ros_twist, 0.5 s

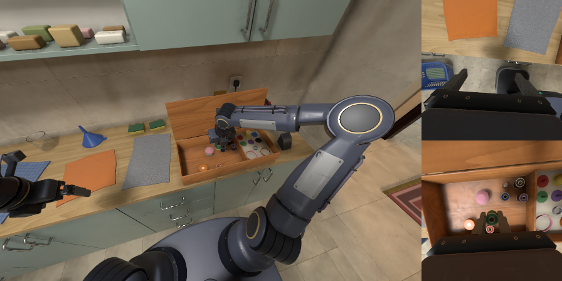R 456 -183 135, 26 1 -97, -1 -100 -1, 26. L 315 362 221, 26 0 -97, 0 -100 0, 110. Base. Head -16 49. Camera 47 -22 657, 63 -19 -75, -28 -96 0

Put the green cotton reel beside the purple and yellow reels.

right_twist: {linear: {x: 0.044, y: -0.209, z: -0.001}, angular: {x: 0.00, y: 0.00, z: 0.00}}
right_gripper: {position: 0.022}
left_twist: {linear: {x: 0.000, y: -0.001, z: 0.000}, angular: {x: 0.00, y: 0.00, z: 0.00}}
left_gripper: {position: 0.110}
cmd_vel: {linear: {x: 0.000, y: 0.000}, angular: {z: 0.000}}
head: {pan: 0.00, tilt: 0.00}
